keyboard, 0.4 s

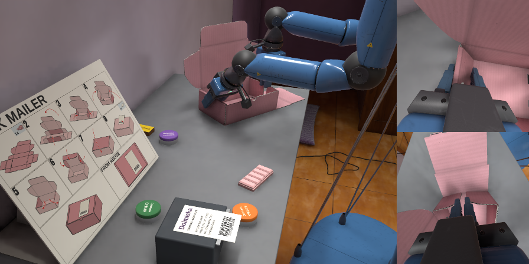R 240 501 1297, -6 100 3, 58 6 -82, 11. L 49 528 1192, -39 76 52, 83 4 56, 42. Base. Camera 575, 0 47 88, 100 -1 0

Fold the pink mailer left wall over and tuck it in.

R> f2 w1 x3 L> a3 f1 s3 j1 x10
